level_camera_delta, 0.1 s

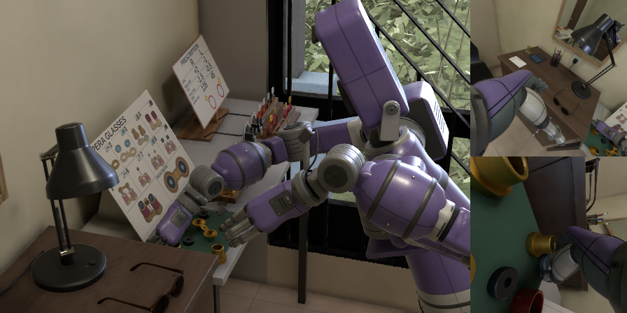R -233 1150 1630, -64 75 15, -23 0 -97, 17, tips 14 24 124, 15 68 125, 6 44 68, -10 41 60. L 11 786 1226, -30 67 68, 81 -20 56, 96, tips 15 12 123, 21 -106 124, 4 -106 125, -13 -107 122. Base. Camera 1169, -1 48 88, 100 2 0

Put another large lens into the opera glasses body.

R500490503500500500485t501506499i501492498m500501498r500500500 L500500500 B500500500
